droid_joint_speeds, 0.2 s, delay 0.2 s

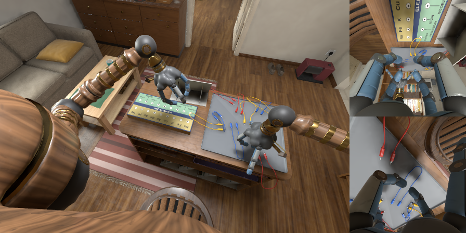R joints 63 78 -112 126 67 -80 -24, 511 -256 79, 0 0 -100, -1 100 0, 14, tips 0 -17 163, 143 0 160, 0 17 163, -143 0 160. L joints 61 56 -76 121 85 -93 -80, 576 149 247, 0 -52 -86, 70 61 -37, 50, tips 0 35 179, 34 0 179, 0 -35 179, -34 0 179. Torso joints 379. Base. Camera 104 22 811, 53 17 -83, 31 -95 0

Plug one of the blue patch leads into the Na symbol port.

[-0.01, -0.12, -0.16, -0.11, -0.17, 0.10, -0.07, 0.93, 0.000, 0.000, 0.000, 0.000, 0.000, 0.000, 0.000, 0.000, 0.000, 0.000, 0.000, 0.000, 0.00, 0.00, 0.00, 0.00, 0.00, 0.00, 0.00, 0.74, 0.000, 0.000, 0.000, 0.000, 0.000, 0.000, 0.000, 0.000, 0.000, 0.000, 0.000, 0.000, 0.001, 0.000, 0.000, 0.00]
